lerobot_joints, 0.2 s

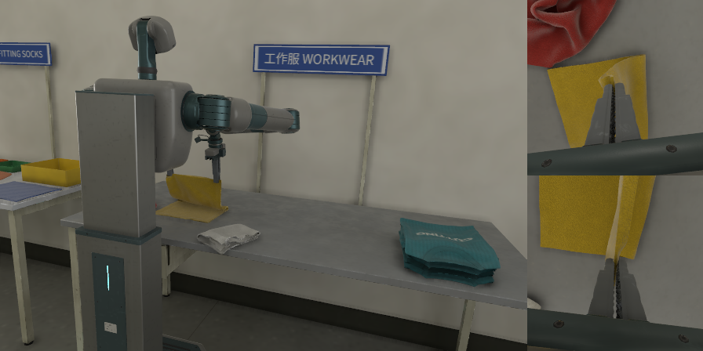R joints 85 27 -99 122 -108 84 9, 506 -67 970, 15 0 -99, 99 -3 15, 4. L joints 95 42 -110 128 74 -74 -3, 505 182 978, 15 -1 -99, 99 -3 15, 3. Torso joints 795. Base. Camera -1044 -733 1375, 94 26 -22, 28 -96 5
{"right_j1.pos": 85.4, "right_j2.pos": 26.6, "right_j3.pos": -98.8, "right_j4.pos": 121.8, "right_j5.pos": -108.1, "right_j6.pos": 83.9, "right_j7.pos": 8.9, "right_grip.pos": 4, "left_j1.pos": 95.4, "left_j2.pos": 41.9, "left_j3.pos": -110.4, "left_j4.pos": 127.8, "left_j5.pos": 73.8, "left_j6.pos": -73.6, "left_j7.pos": -3.1, "left_grip.pos": 2, "t1.pos": 795.2, "forward.pos": 0.0, "left.pos": 0.0, "turn_left.pos": 0.0}

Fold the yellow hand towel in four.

{"right_j1.pos": 83.6, "right_j2.pos": 25.6, "right_j3.pos": -101.7, "right_j4.pos": 126.4, "right_j5.pos": -113.2, "right_j6.pos": 84.7, "right_j7.pos": 15.2, "right_grip.pos": 3, "left_j1.pos": 92.7, "left_j2.pos": 42.4, "left_j3.pos": -113.0, "left_j4.pos": 133.6, "left_j5.pos": 65.7, "left_j6.pos": -73.8, "left_j7.pos": 4.1, "left_grip.pos": 0, "t1.pos": 795.7, "forward.pos": 0.1, "left.pos": 0.0, "turn_left.pos": 0.0}
